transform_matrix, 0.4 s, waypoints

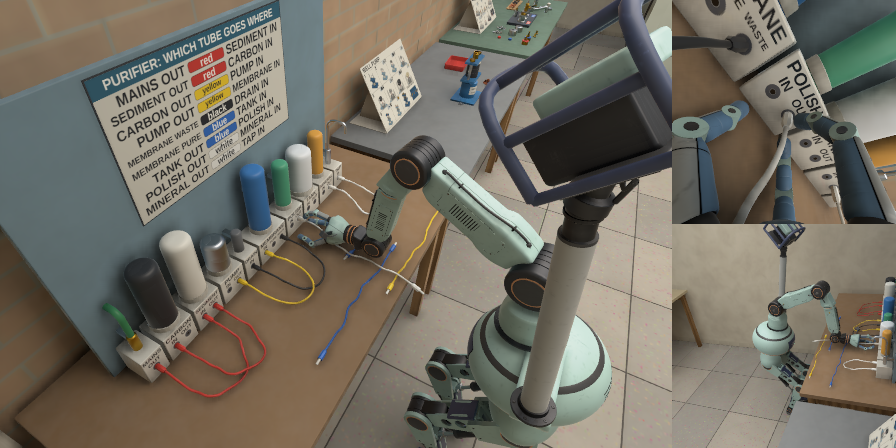R 641 -65 840, 99 2 -14, 8 -86 50, 47, tips 0 -52 147, 18 11 147, -18 11 146. Base. Camera 48 754 1766, 37 -63 -68, -86 -51 0
matrix: 0.111 0.084 0.990 0.641 0.504 -0.864 0.016 -0.065 0.857 0.497 -0.138 0.840; gripper: 0.047; thumb: 0.000 -0.052 0.147; index: 0.018 0.011 0.147; middle: -0.018 0.011 0.146
base: 0.000 0.000 0.000

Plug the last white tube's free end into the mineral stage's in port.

matrix: 0.124 0.091 0.988 0.631 0.517 -0.856 0.014 -0.065 0.847 0.509 -0.154 0.858; thumb: 0.000 -0.053 0.147; middle: -0.019 0.011 0.147
